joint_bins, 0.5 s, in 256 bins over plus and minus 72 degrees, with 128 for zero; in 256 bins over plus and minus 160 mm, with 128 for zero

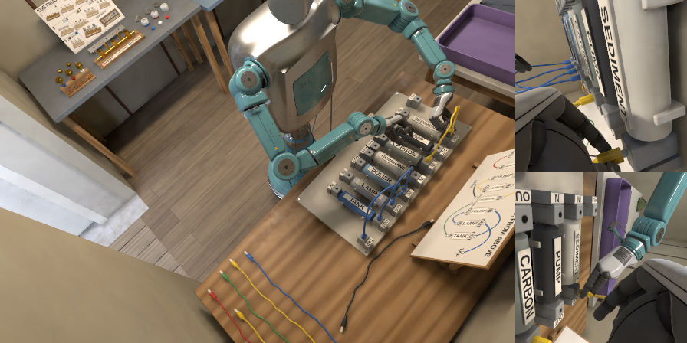R joints 56 22 -70 105 33 -44 -38, 511 57 168, 77 14 -62, -18 98 1, 18, tips 15 24 124, 16 70 125, 6 44 74. L joints 48 50 -62 78 133 -26 -148, 595 236 87, 85 -16 -51, 18 98 -1, 3, tips 14 -35 124, 16 -60 125, 7 -45 63. Torso joints 358. Base. Camera 684 -619 1147, -45 21 -87, 70 69 -20

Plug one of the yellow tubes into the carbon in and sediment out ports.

128 128 128 128 128 128 128 47 128 128 128 128 128 128 128 128 128 146 132 111 132 117 126 157 20 127 135 130 127 120 130 128 128 128 128 128 128 128
